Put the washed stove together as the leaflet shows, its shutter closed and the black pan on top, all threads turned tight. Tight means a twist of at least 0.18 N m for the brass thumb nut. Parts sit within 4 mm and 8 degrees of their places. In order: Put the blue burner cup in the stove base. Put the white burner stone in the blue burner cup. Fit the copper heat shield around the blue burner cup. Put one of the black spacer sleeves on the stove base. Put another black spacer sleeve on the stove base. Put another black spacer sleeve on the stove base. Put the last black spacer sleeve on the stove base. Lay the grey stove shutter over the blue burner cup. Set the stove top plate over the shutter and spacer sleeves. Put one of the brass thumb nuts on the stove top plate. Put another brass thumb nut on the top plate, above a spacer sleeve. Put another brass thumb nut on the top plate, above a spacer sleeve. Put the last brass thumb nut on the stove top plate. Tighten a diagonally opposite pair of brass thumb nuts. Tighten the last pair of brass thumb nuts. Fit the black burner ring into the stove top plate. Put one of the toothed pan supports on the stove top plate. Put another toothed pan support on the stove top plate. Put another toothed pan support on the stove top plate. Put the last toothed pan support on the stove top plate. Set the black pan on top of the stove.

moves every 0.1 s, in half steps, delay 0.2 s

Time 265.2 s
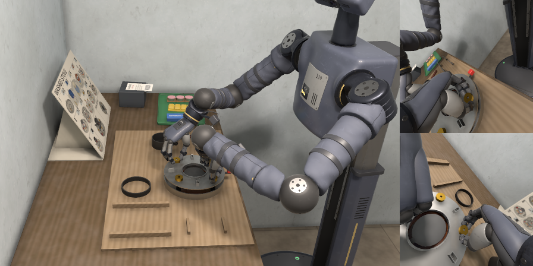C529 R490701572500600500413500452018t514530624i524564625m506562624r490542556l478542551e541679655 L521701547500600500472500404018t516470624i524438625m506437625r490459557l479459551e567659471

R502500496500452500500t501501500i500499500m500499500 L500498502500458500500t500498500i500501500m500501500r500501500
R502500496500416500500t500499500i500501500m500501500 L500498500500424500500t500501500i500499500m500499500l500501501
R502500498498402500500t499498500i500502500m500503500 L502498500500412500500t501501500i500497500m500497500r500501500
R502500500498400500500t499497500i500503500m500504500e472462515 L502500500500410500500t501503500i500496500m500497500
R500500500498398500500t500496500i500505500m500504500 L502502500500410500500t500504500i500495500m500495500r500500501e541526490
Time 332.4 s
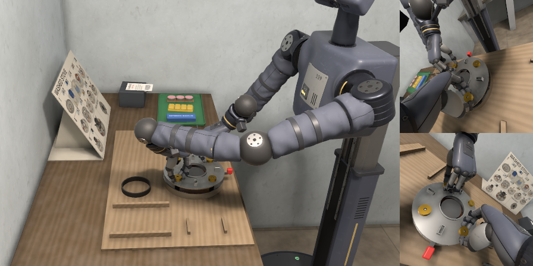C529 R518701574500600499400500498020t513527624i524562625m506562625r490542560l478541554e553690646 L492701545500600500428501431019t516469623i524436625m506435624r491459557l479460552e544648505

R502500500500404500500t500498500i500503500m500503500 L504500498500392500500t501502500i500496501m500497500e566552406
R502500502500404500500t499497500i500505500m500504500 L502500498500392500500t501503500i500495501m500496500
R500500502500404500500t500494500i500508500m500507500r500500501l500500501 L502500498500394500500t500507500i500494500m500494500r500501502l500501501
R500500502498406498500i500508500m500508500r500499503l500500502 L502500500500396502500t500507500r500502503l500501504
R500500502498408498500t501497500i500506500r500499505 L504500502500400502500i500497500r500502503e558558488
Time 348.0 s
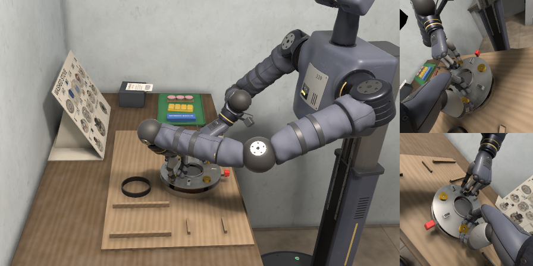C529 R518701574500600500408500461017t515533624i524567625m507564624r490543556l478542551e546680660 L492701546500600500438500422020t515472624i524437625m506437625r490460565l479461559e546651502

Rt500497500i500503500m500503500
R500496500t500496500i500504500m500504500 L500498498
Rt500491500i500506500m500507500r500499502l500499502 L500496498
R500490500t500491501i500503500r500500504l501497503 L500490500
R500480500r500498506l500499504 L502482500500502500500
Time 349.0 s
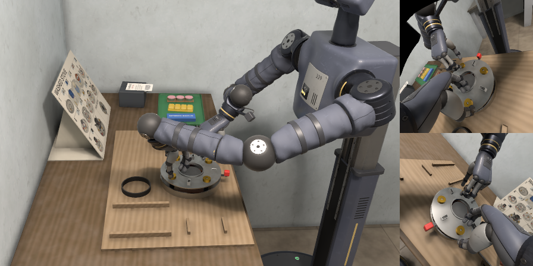C529 R518696574500600500408500461038t515521625i524574626m507573625r490542563l478540555e543679659 L492696546500600500437500422038t515480624i524427626m506427625r490460566l478461560e545650501

Rr500499501l500500502
Rl500500502
R498506498r500499501 L494500503
R497518494 L483502510
R497526494 L483510512
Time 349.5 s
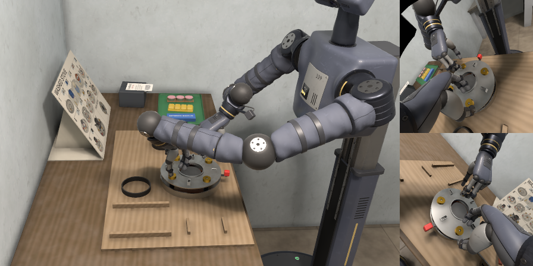C529 R518695574500600500408500461038t515520624i524574626m507573626r490540565l478539559e543679658 L491695546500600500437500422038t515480624i524427626m506427625r490460566l478461560e545648501

R498528498 L489518507
R502522500 L496524502
R502510500 L498526500
L500520500
hold
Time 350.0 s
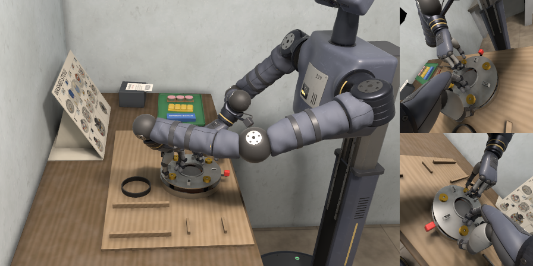C529 R518701573500600500408500461038t515520624i524574626m507573625r490540566l478539559e545681659 L488699548500600500437500422038t515480624i524427626m506427625r490460566l478461560e543647507

hold
Rm499500500
Lt500498500i500501500
R500500500500480500500 Lt500494500i500505500m500509500
R500500502500446500500e484460553 Li500505500m500510500
R500500502500424500500 L500500500t500496500i500506500m500505500
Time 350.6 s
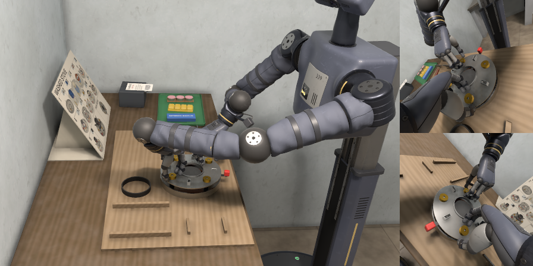C529 R518701573500600500409500459038t515520624i524573626m506573625r490540566l478539559e545681659 L488701548500600500437500422037t515479624i524428626m506427625r490460566l478461560e543648508

R500500502500420500500 Lt500496500i500506500m500503500
R500500502500420498500
R500500502500418498500t500501500i500498500m501499500 L502500498t500499500i500501500m500501500
R498500500498418500500t500505500i500494500m501495500 Lt500495499i499502499m500502499r500500499l501500499
R498500500498420500500 Lt501490497i499504498m500504498r500500497l501500497
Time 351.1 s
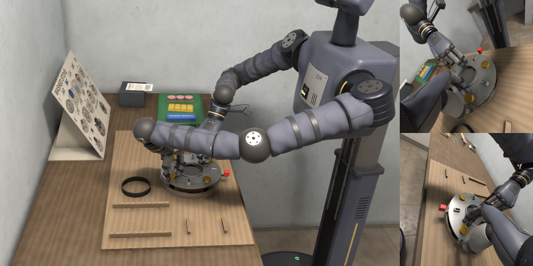C529 R518701574500600501458501409038t515520624i524573626m506573625r490540566l478539559e541668673 L488701548500600500437500422022t515473624i524437626m506436625r490460566l478461560e543648507

R498500500500420498500t500505500i500494500m500495500 Lt501494498i500502499m500502499
R500500500500420498500t500504500i500494500m500495500 Lt501493498m500503499r500500497l501500497
R502500500498466500500t500504500i500496500m500495500 Lt501491498i500503500m500504499r500500497l501499497
R502500500500540500500t500501500i500498500m500499500 Li499504499
R504500502500586500500t500505499i499497499m499498499e542530525 Lt501489498i499506499m500506498r500500497l500500498
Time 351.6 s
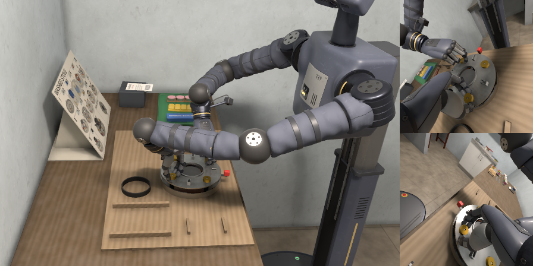C529 R517701574500600500528500404024t515527624i524565626m507565625r490540566l478539559e532659671 L488701547500600500437500422020t515472624i524437625m506437625r490460562l479461556e543648507

R502502502500600502500t501510497i499495498m499496498r500500497l500500497e551552511 Lt501488497l500500498
R500500500500602502500i499495498l501500497 Lr500499497
R500500498500602500500t501509498m500495498r500500497 Lt501489498i499504499l500499498
R500500498500602500500t501511497i499495499m500494498r500500497l501501498 Lt501491498i499503499m500504499
R498500500500604502500t502512496i499494498m500493497l500500498 Lt501492498r500499499l500499499
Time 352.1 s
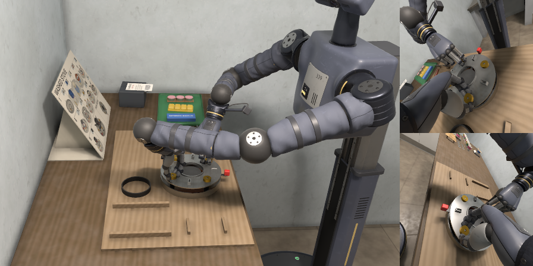C529 R518701574500600500449500414018t515531624i524563625m506565625r491540563l479539557e541668673 L488701548500600500437500422019t515472624i524438625m506438625r490459558l479460553e543648507

R498498500500580502500r500500497l500500498e505544432 Lt501493498i500503499m500503499l500499500
R500498500502538500500t503507498i499497499m500496498r500500497l500500498 Lt501495499i500502499r499499500
R500498500502510500500t504508498i499496499l500501498 Lm500502499l500500501
R500498500t504510497m500495498r499501498l500501498 Lr500500501
Rt504511497i498495499m500494498 Lt500494499m500503499
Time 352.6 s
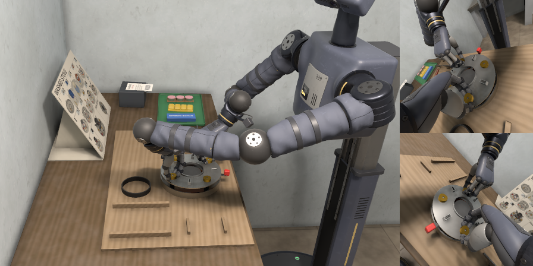C529 R518701574500600500407500463018t513531623i524562625m506564625r491540559l479540553e545681659 L488701548500600500437500422020t515472624i524438625m506437625r490458557l478459552e543648507

Rt502505499i499497499m500497499 Lt500497500i500501500m500502500
R498498500t500499500i500500499m500499500r501499501l500499501 L502498500t500500499i500499500m500500501r500500499
R498496502500484500500t500498500i500502500m500502500 L502498502500474500500t500502500i500498500m500499500
R500496502500454500500t500498500i500503500m500503500 L502500502500432500500t500503500i500497500m500497500
R502498500500434500500t500497500i500504500m500505500 L504500500500402500500t500503500i500496500m500496499
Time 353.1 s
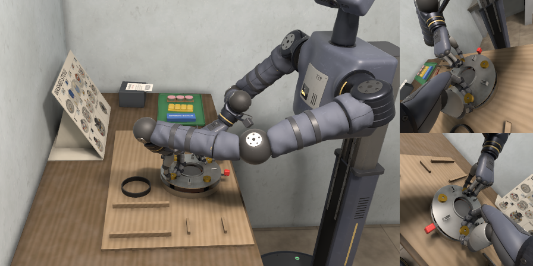C529 R517701574500600500408500462020t514529624i524563625m506565625r491540558l478540552e545681659 L488701548500600500439500420022t515473624i524437625m506437626r490458557l478459552e543648507

R502500500500428500500t500495500i500506500m500505500r500500502l501500502 L504498498500390500500t500505500i500493500m500492500r500501502l500500501e568554407
R500500500500426500500t501495500i500506500m500504500r499500503l501499502 L502498500500388500500t500503500r500500504l501502503
R500500502498426500500i500504501l501498503 L502500504502392500500i500496500m500496500r500501503e568564465
R500500502498440498500t501504501i500495501m500496501r499501506l500499505 L501500506502410502500t500493500i500504500m500505500r500501507l501501506e558570500
R500500502498468498500t501504501i500490501m500491501 L500500502502450502500t500494500i500504500
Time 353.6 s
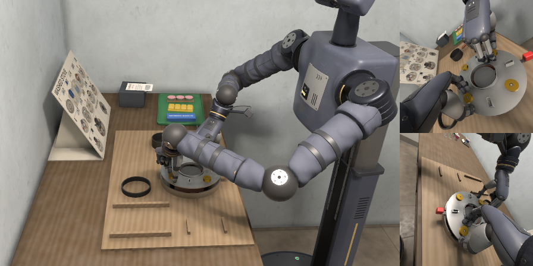C529 R517701574500600501448500415033t514523624i524571625m506571625r490539561l479539555e542670672 L489701548500600499530499404035t515478624i524429625m506428626r490459560l479460554e558661485

Rt500504500i500494499m500495500l500501503 Lt500494500i500504500m500505500
Rt500505500i499496499m500495499 Lt500499500i499500500m500501500l500500501
Ri499498499m500499499 Lt501493499i499503500m500503499r500500499l500500499
Rt500504500i499500500 Lt501486496i499506498m500507497r500500497l500500497
Rt501505498i500497499m500497499r500500499l500500499 Lt502482494i499509498m499509496
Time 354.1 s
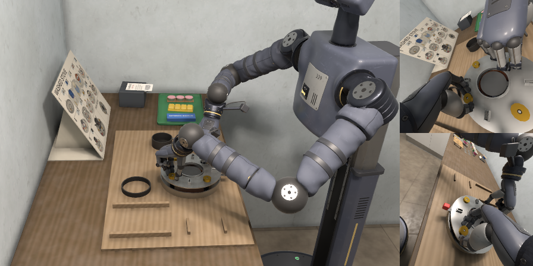C529 R517701574500600500467500406021t515528624i524564625m506564625r490540566l479539560e540665675 L489701548499600501558501419024t515472624i523433625m506434626r490460566l479461559e566670485

Rt501512496i499493498m500493498r500500497l500500497 Lt501486495i500505498m499508497r500500497l501499497
Rt502518494i499489497m500490496l501500497 Lt501487496i500503499r500500497
Rr500500497 Lt501488497i500502500r500500497l501499498
Rt502518494i498490497m500491496r500500497l501501497 Lt501489497r500500497l500500498
Lt501490497i500501500m500507498r500500497l500500498
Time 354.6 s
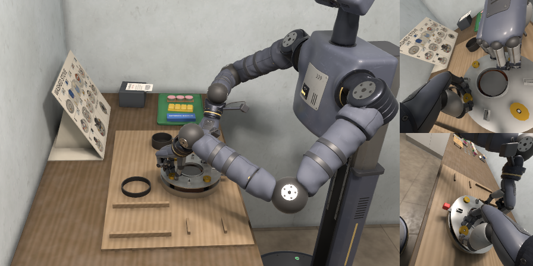C529 R517701574500600500467500406017t515531624i524563625m506563625r490540563l479539557e540665675 L489701548500600500558501418017t515469624i523438624m506435625r490460561l479460555e566670485

Rr500500497l500500498 Lt501491498m500505499l500500498
R500500500m499491497r500501497l500500498 L500500500t501493498i500499500r500499498l500499498
R500502500500516500500 Lt501494498m500504498
R502502500502554500500t501517495m500492497r500501497l500501498 Lt501495499m500504499
R502502498502586500500 Lt501496499i500499500r499498499
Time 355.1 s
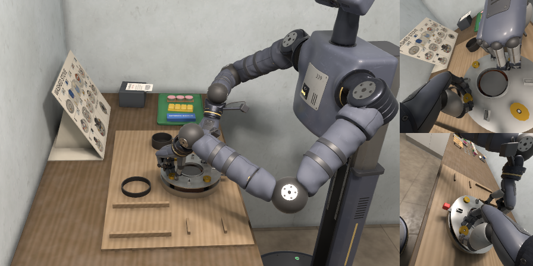C529 R517701574500600500465500406017t515531624i524563625m506562625r490541559l479540553e540665675 L489701548499600500558501418018t515469624i523438624m506435625r491460558l479459552e566670485

R500502498500600500500t504516495i498491497r500501498 Lt501494499
R498502500500602502500t506515496i499492498l500501499 Lt501490498i500502500m500506498
R500500500500602502500t508514496i499493498m499492497r500501499 Lt501484495i499506499m500509496
R502500498502588500500t509514496m499493497e510548407 L500502500500514498500t502483494i499506498m500510496
R502500496502552500500t510513497i498494498m499494498 L500502500498554498500t502481494i499506498m500512496
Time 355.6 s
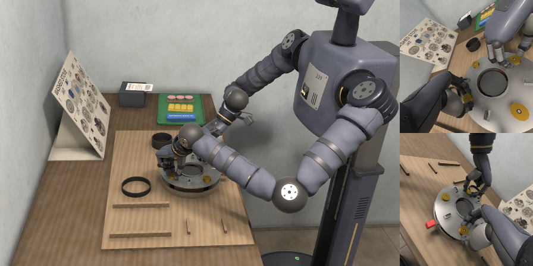C529 R517701574500600499407500462016t510531623i524562625m507563625r490542556l478541551e545678662 L489701548500600500558501418018t515469624i523438624m506435625r490458557l479459552e566670485

R500500498502506500500t507508499i499496499m500498500 L500502498498588500500t502482494l500499499
R498500502500458500500t502501500i500499500m500501501 L498500500500598500500t500485495i500505499m500510496r500499499
R498500502500440500500t500499500i500501500m501503500 L498500500500600500500t497489497i500503499m500508497
R498500502500462500500 L498500500500600500500t494490497i500504499
L498500500502586500500t492488496
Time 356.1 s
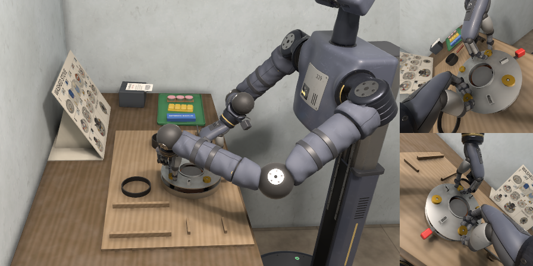C529 R518701574500600500404500473017t511530624i525563625m506560625r490542556l478542551e546683655 L489701548500600500496500400015t520467624i523439624m506436625r490457556l478458551e557663490

L498500500502550500500t492487496m499509497
Rt500501500 L498498498500504502500t497493498m500505498
L500500498498458502500t501500500i500499500m500501499
R502500498i500498500 L502500498498440500500t502502500m500500499
Ri499498499 L500498498500462500500
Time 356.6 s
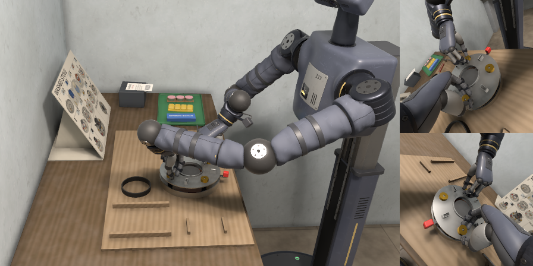C529 R517701574500600500407500463019t510530624i525564625m507563624r490542556l478542551e545680659 L489701548500600500455500411011t517465623i523442623m506435625r490457556l478458551e547653503

Ri499497499
hold
hold
R502498496t501493500i500505500m500507501r500499502l500499501 L494500503t499509501i500492501m500496500r500501501l500501501
R505498492500494500500t503491501i499508500m500509501 L487498509500494500500t498511501i500489502m500494500r500501502
